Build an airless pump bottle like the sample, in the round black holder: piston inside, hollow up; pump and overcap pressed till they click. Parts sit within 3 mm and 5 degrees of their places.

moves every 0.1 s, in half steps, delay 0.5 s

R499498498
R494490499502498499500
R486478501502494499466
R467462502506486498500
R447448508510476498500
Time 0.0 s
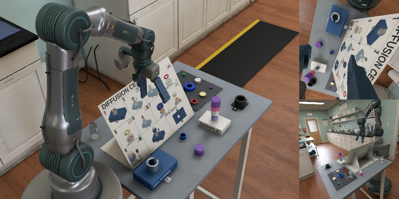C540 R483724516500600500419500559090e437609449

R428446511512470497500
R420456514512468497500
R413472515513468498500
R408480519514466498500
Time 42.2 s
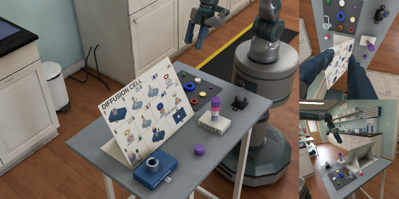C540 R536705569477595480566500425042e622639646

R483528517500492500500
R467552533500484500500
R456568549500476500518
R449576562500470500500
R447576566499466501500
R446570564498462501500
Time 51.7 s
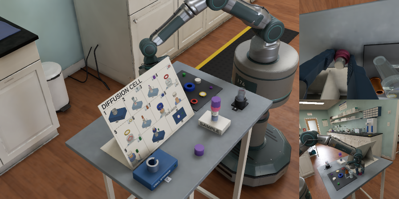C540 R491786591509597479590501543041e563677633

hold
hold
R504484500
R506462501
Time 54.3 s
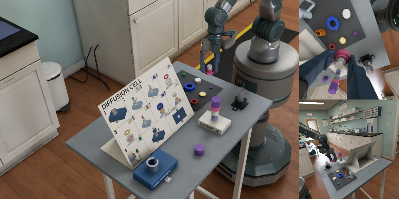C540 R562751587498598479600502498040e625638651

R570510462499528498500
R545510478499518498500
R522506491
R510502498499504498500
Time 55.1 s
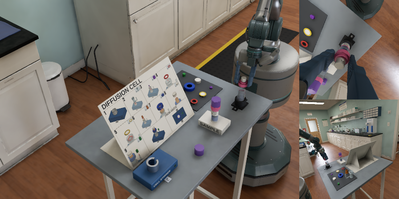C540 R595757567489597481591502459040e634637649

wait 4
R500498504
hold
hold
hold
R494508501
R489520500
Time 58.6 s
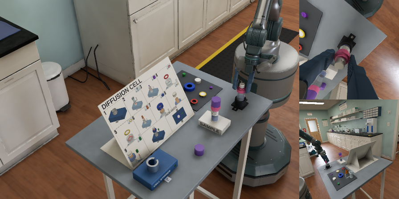C540 R594764567490597480591501458040e631638643

R501506502500500500520
R502506504
hold
hold
hold
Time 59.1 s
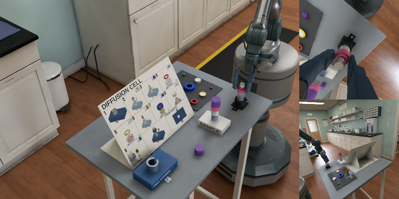C540 R594764567490597480591501458040e631638644

hold
hold
hold
R500482500
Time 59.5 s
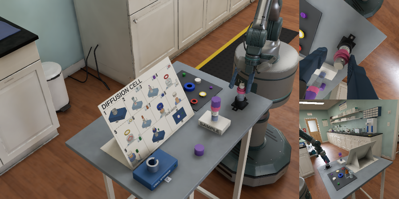C540 R594765567490597480591501458061e631638643

R499464494
R495438474498500501500
R485426452
R470428430498502501500
R456442419496502502500
R443456414496504502500
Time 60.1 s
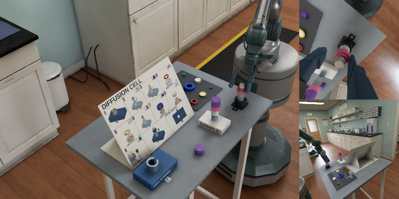C540 R594763567490597480591501458061e631638644

R431468418496504502500
R421478422495504503500
R416486428
R415496431495502503500
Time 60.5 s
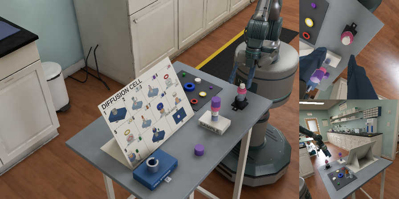C540 R589750556489597479590501457061e632638644

R414508431495502503500
R418520429493504504500
R424530426493504504500
R433540422
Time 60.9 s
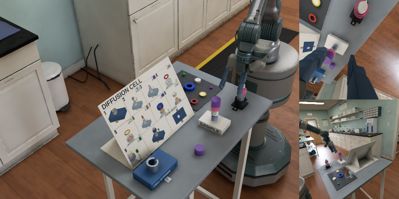C540 R575744539487597477589501455061e625642632

R442550420495502503500
R451558420495504503500
R458564421493504504500
R464568426
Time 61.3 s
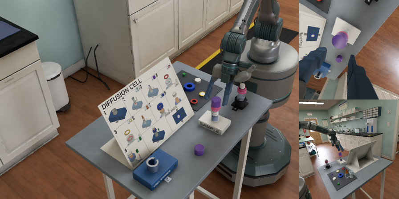C540 R557747524486596475588500453061e614650618

R468570435495502503500
R480556456
R489536476
R495514491
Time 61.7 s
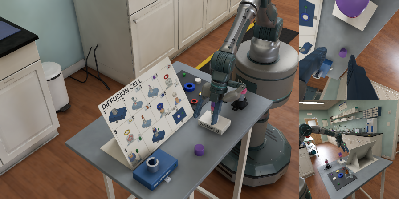C540 R545758507485595473587500451061e604663603

R499506498
R500502500
R501500502
hold
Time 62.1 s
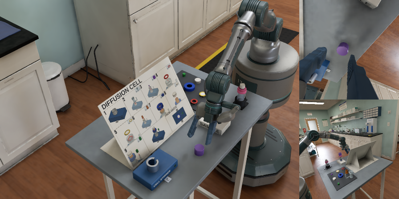C540 R539771495484595472587500450061e598678591

hold
hold
hold
R498506505
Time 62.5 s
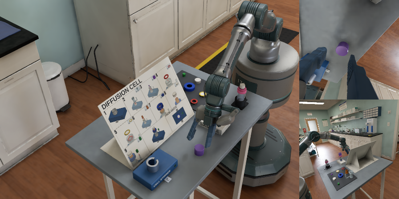C540 R539773494483594471587500450061e597680590

R495518507
R493532508
R495538507
R498536505
R500526504
R500512504
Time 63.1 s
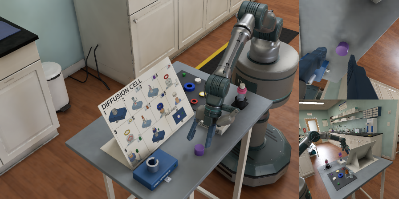C540 R539773494483594471587500450061e597680590

hold
hold
hold
hold
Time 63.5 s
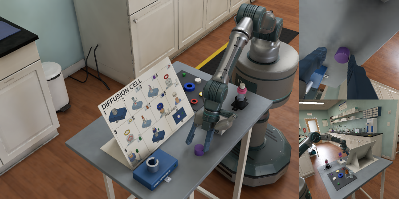C540 R538781495483594471587500450061e595683589

R501496502498500501460
R501496502498500501460
R501496502500500500460
R499498503500500500460
R499498503500500500461
hold
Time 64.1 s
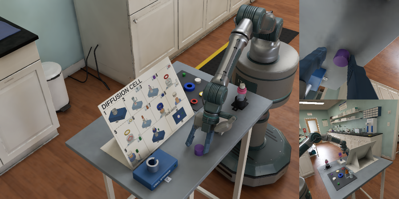C540 R538783495483594471587500450061e595684588

hold
hold
R503480505
R505460509
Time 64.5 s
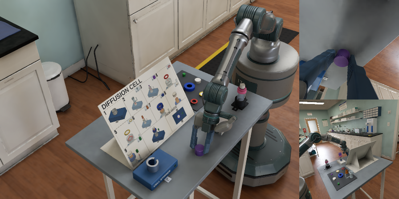C540 R538783495483594471587500450039e595684588

R514430520
R524412535
R536402546500498500500
R543406556
R547412563502498499500
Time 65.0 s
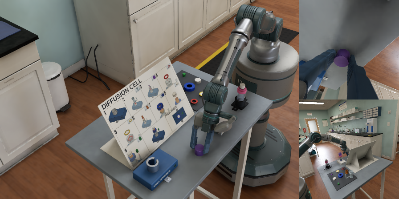C540 R538782495483594471587500450038e595683589

R550418569
R554424573502498499500
R558432577
R561442583502498499500
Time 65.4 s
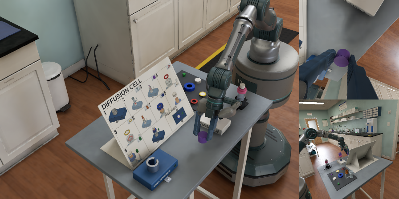C540 R542766501482594470587500450038e600671596

R564456588
R567472591501496497500
R570484592
R570500594
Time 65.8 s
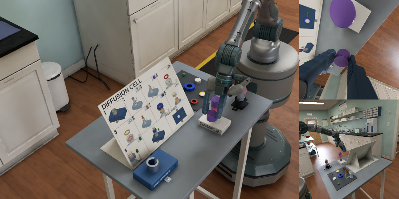C540 R552750514483594470587501451038e610655610

R570510595502498499500
R569520593
R567524591504496498500
R568528589
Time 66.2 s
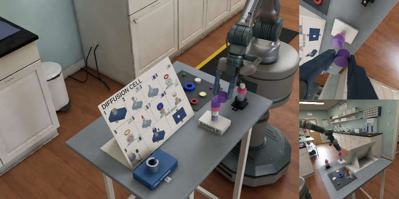C540 R565740531483594469588500453038e620644627

R564530582502498499500
R546526562
R528518540
R513510518
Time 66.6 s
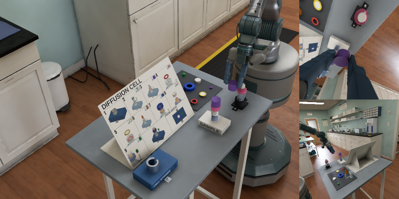C540 R580742549484594469589500454038e630638644

R506504508
R504500505
hold
hold
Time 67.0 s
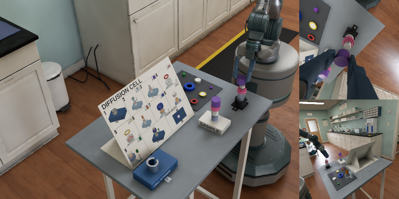C540 R592748565484594469589500455038e637636657

hold
hold
R502508504
R504518503
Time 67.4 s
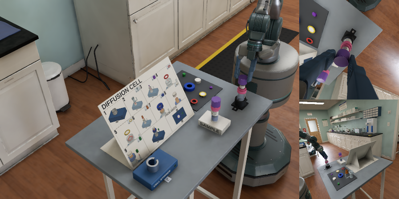C540 R594750568485594470590500455038e638636658

R504526503
R503528501
R501526502
R502524504
hold
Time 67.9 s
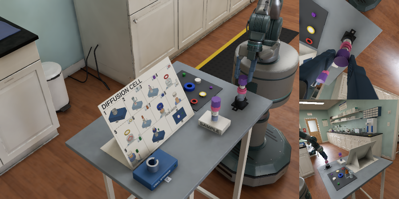C540 R594751568485594470590500455038e638636658

R502504504
hold
hold
R501502502
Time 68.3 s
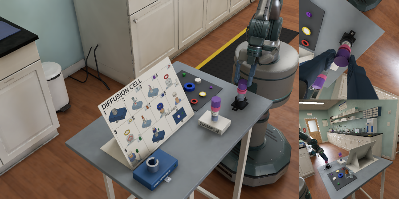C540 R594757568485594470590500456038e636636654

R501508502
R502510504
R502512504
R502512504
R502510504
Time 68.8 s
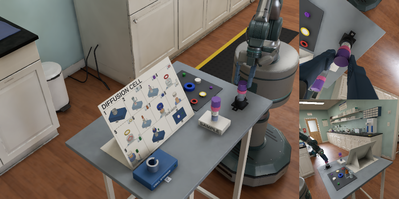C540 R594759568485594470590500455038e635636653

R502504504
R502496504
R502492504
R501488502
R502488504
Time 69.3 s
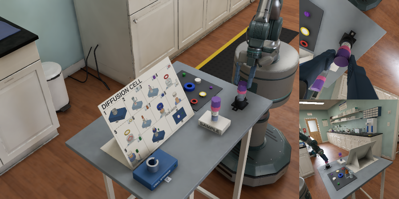C540 R594759568484594469590501455038e635636652

hold
hold
R501496502
hold
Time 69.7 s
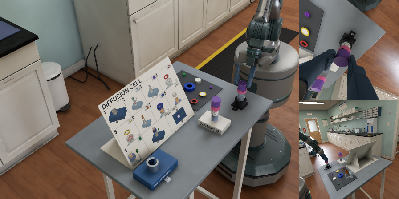C540 R594758568485594470590500456038e635636653

hold
hold
R502502504
R502508504500500500518
hold
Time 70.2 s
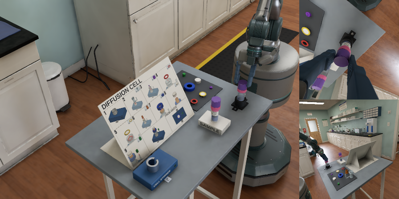C540 R594757568485594469590500456038e636636654

hold
hold
hold
hold
R501496502
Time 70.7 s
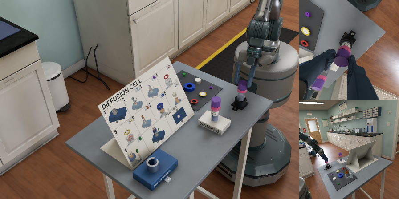C540 R594758568485594469590500456038e636636653

R504482500
R506460499
R506430504
R506412508
R505420511
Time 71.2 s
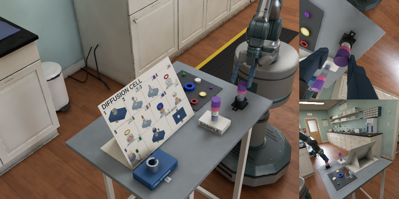C540 R594759568485594470590500456056e636636653

R504444509
R503472505
hold
hold
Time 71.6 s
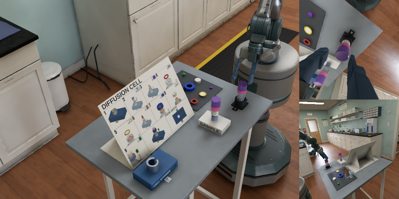C540 R595751568485594470590500455056e638636658

hold
hold
hold
hold
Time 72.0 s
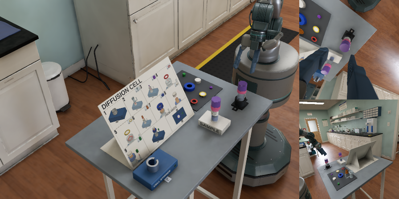C540 R596739569485594470589500455056e642636666

hold
hold
hold
hold
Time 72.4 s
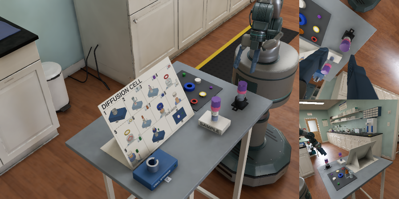C540 R596739569485594470590500455056e642636666

hold
hold
hold
hold
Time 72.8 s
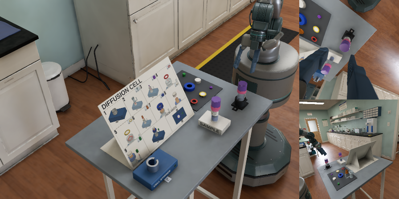C540 R596739569485594470590500455056e642636666

done
